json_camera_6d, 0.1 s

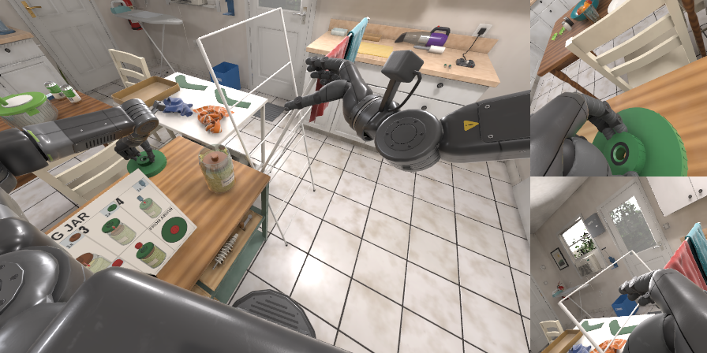R 73 -185 377, -82 -22 53, 42 -86 29, 96, tips 15 -12 123, 21 106 124, 4 106 125, -13 107 122, -28 104 102. L -435 -67 683, 0 63 77, 97 19 -15, 41, tips 15 -20 124, 24 -75 125, 6 -76 125, -10 -42 56, -22 -42 51. Base. Camera 703, 0 -64 -77
{"right": {"position": [0.073, -0.185, 0.377], "rotation": [-0.396, -0.459, -0.795, 0.420, -0.861, 0.287], "gripper": 0.096, "thumb": [0.015, -0.012, 0.123], "index": [0.021, 0.106, 0.124], "middle": [0.004, 0.106, 0.125], "ring": [-0.013, 0.107, 0.122], "little": [-0.028, 0.104, 0.102]}, "left": {"position": [-0.435, -0.067, 0.683], "rotation": [0.239, -0.751, 0.615, 0.971, 0.188, -0.149], "gripper": 0.041, "thumb": [0.015, -0.020, 0.124], "index": [0.024, -0.075, 0.125], "middle": [0.006, -0.076, 0.125], "ring": [-0.010, -0.042, 0.056], "little": [-0.022, -0.042, 0.051]}, "base": [0.000, 0.000, 0.000]}

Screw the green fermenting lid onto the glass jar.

{"right": {"position": [0.073, -0.185, 0.377], "rotation": [-0.396, -0.458, -0.796, 0.420, -0.861, 0.287], "gripper": 0.096, "thumb": [0.015, -0.012, 0.123], "index": [0.021, 0.106, 0.124], "middle": [0.004, 0.106, 0.125], "ring": [-0.013, 0.107, 0.122], "little": [-0.028, 0.104, 0.102]}, "left": {"position": [-0.381, -0.089, 0.675], "rotation": [0.311, -0.735, 0.602, 0.950, 0.240, -0.198], "gripper": 0.026, "thumb": [0.017, -0.049, 0.115], "index": [0.022, -0.058, 0.121], "middle": [0.006, -0.060, 0.120], "ring": [-0.010, -0.042, 0.056], "little": [-0.022, -0.042, 0.051]}, "base": [0.000, 0.000, 0.000]}
